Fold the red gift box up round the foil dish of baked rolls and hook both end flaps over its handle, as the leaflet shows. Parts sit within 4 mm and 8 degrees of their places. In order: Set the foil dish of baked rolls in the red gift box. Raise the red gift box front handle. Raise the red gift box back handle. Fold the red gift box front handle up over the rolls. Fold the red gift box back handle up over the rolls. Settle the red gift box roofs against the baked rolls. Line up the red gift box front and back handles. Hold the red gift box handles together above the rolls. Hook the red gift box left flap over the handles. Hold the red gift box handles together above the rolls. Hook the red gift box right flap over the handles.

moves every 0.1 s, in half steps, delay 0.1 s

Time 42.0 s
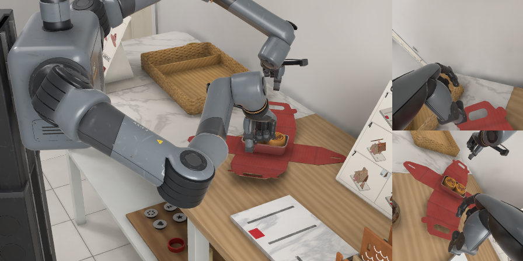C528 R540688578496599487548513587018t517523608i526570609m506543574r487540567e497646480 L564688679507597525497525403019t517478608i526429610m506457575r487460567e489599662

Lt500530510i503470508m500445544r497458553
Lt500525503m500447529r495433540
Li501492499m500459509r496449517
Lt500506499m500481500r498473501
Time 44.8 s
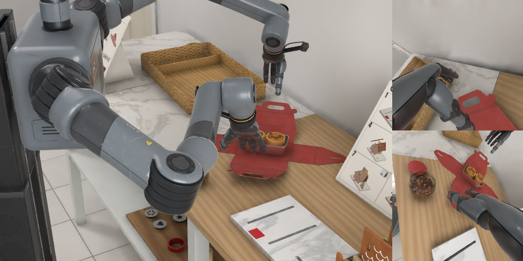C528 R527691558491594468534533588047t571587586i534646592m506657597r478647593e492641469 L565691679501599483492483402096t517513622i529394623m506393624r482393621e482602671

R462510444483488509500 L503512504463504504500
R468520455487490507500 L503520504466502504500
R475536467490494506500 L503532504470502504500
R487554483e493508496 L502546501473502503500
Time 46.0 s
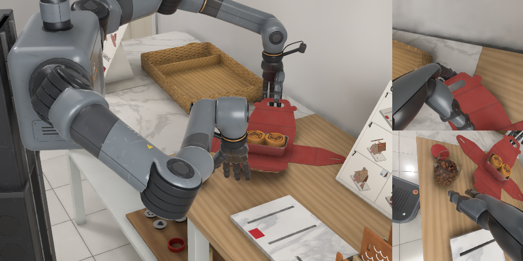C528 R520702553488589456523546586047t571587586i534646592m506657597r478647593e491644469 L564699669495582443491443418096t517513622i529393623m506393624r482393621e480615675

R508444534 L492442466i500501500e491460504
R512446536 L489444462499500502500
R511450538502500501500 L489446459
R512454544505500498500 L488450456497500501500
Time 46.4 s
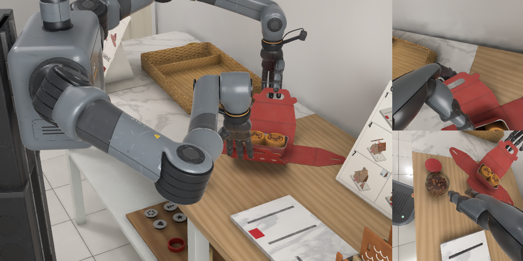C528 R522690561488589456523546586047t571587586i534646592m506656597r478647593e496640475 L562686661495582443492443419096t517513622i529394623m506393624r482393621e477607677

R512458548509500496500 L489454455493500501500
R514468549514500496500 L486460451492500502500
R513482551515500497500 L486464448490500501500
R514502549516500495500 L485476446490500501500r500501500
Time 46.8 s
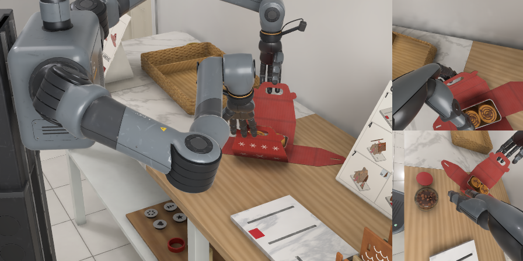C528 R525682572490592463524538589047t571587586i534646592m506656598r478647593e501638482 L559676651494579439492439421096t517513622i529394623m506393624r482392621e474602678

R514516549516500495500 L485484446490500501500
R513532546516500495500m500501499 L486494451490500501500
R511544545516500495500 L488502456490500501500r500501500
R508554539514500496500 L489508459493500501500
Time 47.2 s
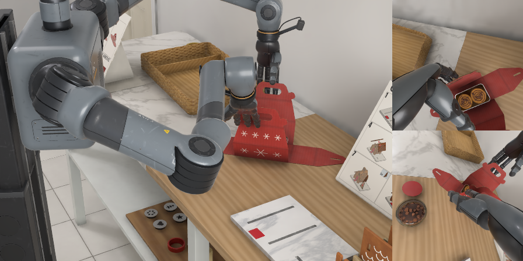C528 R528687583493596475525526593048t571587586i534646592m506658595r478647593e501642487 L556673639494575434493434426096t517513622i529394623m506393624r482393621e473601678

R508556534511500497500m500498503 L490510460495502502500r500501500
R508554527511500497500 L490510465499502502500
R506548522511500497500 L491510467505502498500e508488491
R502534513m500499502 L493510475514502496500
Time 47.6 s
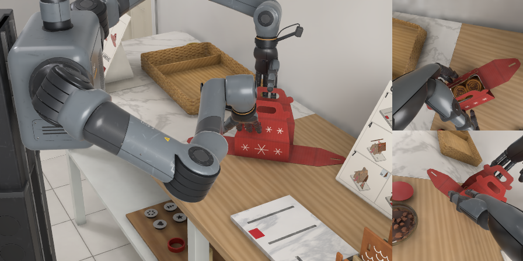C528 R530698590495599483526517595048t571587586i534646592m506657596r478647593e500650490 L553676631493574433492432427096t517513622i529394623m506393624r482393621e474601678

R502518505 L495510481525504496500
L496510486533506494500
R500502500500500500500m500499501 L497508489536508493500
L494508490536508493500
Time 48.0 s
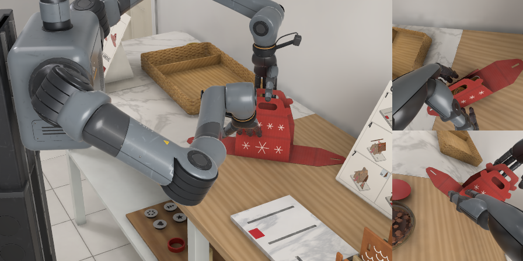C528 R531702592496599485526515595047t571587586i534646592m506656597r478647593e499652491 L552678628494586449487449415096t517513622i529394623m506393624r482393621e477598674

L495508488536506493500
L495508488536506493500
L496510486536508493500
L495512488536508493500
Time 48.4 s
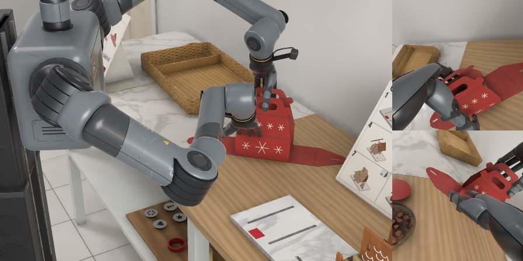C528 R530702592496599485526515595047t571587586i534646592m506656598r478647593e498652491 L551681626497597474480474406096t517513622i529394623m506393624r482393621e483594667

Rm500500499 L495510488535506495500
L498506492528504495500
L498506495518504496500
Rm500501500 L499504497510502499500
